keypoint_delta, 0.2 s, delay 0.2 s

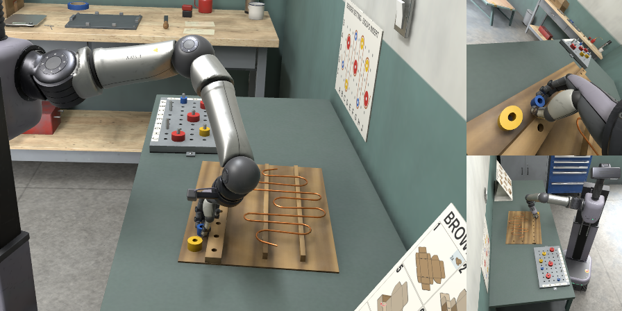R -37 669 1050, -21 98 -4, -25 -1 97, 19, tips 13 21 105, 20 52 106, 6 54 105, -8 33 56. Base. Camera 689, 2 43 90, 100 -4 0

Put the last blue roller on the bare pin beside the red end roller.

R500500499495500518504501483t501506499i499493499m499496499r500500500 B500500500
